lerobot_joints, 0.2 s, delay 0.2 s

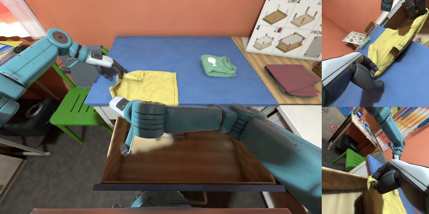R joints 73 5 -78 118 17 -83 43, 450 133 806, 30 10 -95, 59 76 27, 0, tips 14 45 122, 23 56 125, 4 55 124. L joints 87 39 -62 60 110 -71 -72, 664 224 799, 13 -15 -98, -14 98 -16, 31, tips 15 -25 124, 21 -72 125, 4 -70 125. Torso joints 141. Base. Head 0 55. Camera 219 0 1180, 57 0 -82, 0 -100 0
{"right_j1.pos": 73.4, "right_j2.pos": 4.8, "right_j3.pos": -77.9, "right_j4.pos": 118.1, "right_j5.pos": 16.9, "right_j6.pos": -82.6, "right_j7.pos": 43.3, "right_grip.pos": 0, "right_thumb_x.pos": 14.3, "right_thumb_y.pos": 44.7, "right_thumb_z.pos": 121.6, "right_index_x.pos": 22.7, "right_index_y.pos": 56.1, "right_index_z.pos": 125.3, "right_middle_x.pos": 4.1, "right_middle_y.pos": 55.1, "right_middle_z.pos": 124.2, "left_j1.pos": 87.1, "left_j2.pos": 39.0, "left_j3.pos": -62.4, "left_j4.pos": 60.1, "left_j5.pos": 110.4, "left_j6.pos": -71.1, "left_j7.pos": -72.1, "left_grip.pos": 32, "left_thumb_x.pos": 15.4, "left_thumb_y.pos": -24.7, "left_thumb_z.pos": 124.4, "left_index_x.pos": 20.8, "left_index_y.pos": -72.0, "left_index_z.pos": 124.9, "left_middle_x.pos": 4.3, "left_middle_y.pos": -69.7, "left_middle_z.pos": 124.9, "t1.pos": 140.9, "forward.pos": 0.0, "left.pos": 0.0, "turn_left.pos": 0.0, "pan.pos": -0.1, "tilt.pos": 54.9}

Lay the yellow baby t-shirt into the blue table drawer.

{"right_j1.pos": 73.4, "right_j2.pos": 4.8, "right_j3.pos": -77.9, "right_j4.pos": 118.0, "right_j5.pos": 16.9, "right_j6.pos": -82.4, "right_j7.pos": 43.2, "right_grip.pos": 0, "right_thumb_x.pos": 19.2, "right_thumb_y.pos": 70.5, "right_thumb_z.pos": 107.6, "right_index_x.pos": 19.3, "right_index_y.pos": 34.6, "right_index_z.pos": 115.0, "right_middle_x.pos": 5.0, "right_middle_y.pos": 46.5, "right_middle_z.pos": 119.8, "left_j1.pos": 89.6, "left_j2.pos": 39.2, "left_j3.pos": -63.5, "left_j4.pos": 55.7, "left_j5.pos": 107.8, "left_j6.pos": -76.1, "left_j7.pos": -74.3, "left_grip.pos": 37, "left_thumb_x.pos": 15.6, "left_thumb_y.pos": -22.1, "left_thumb_z.pos": 124.4, "left_index_x.pos": 20.8, "left_index_y.pos": -71.7, "left_index_z.pos": 125.0, "left_middle_x.pos": 4.3, "left_middle_y.pos": -72.0, "left_middle_z.pos": 124.9, "t1.pos": 140.9, "forward.pos": 0.1, "left.pos": 0.0, "turn_left.pos": 0.0, "pan.pos": -0.1, "tilt.pos": 54.9}
